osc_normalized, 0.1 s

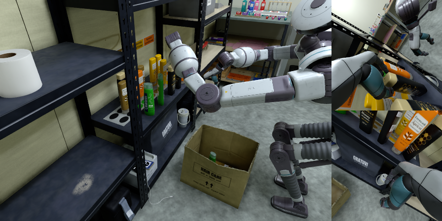R 716 -224 576, -15 0 -99, 99 -1 -15, 51, tips 21 22 153, 30 94 155, 6 94 154. L 933 -93 801, 39 -24 -89, 20 97 -17, 52, tips 22 -22 153, 30 -94 155, 6 -95 154. Base. Camera 350 1212 1339, 38 -74 -55, -89 -46 0

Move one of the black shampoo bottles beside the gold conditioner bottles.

[0.000, 0.000, 0.000, 0.000, 0.000, 0.000, 0.14, 0.000, 0.000, 0.000, 0.000, 0.000, 0.000, 0.000, 0.000, 0.000, -0.001, -0.002, -0.030, 0.000, 0.000, 0.000, 0.30, 0.000, -0.014, 0.000, 0.000, 0.008, 0.000, 0.000, 0.007, 0.000, 0.000, 0.000, 0.000]
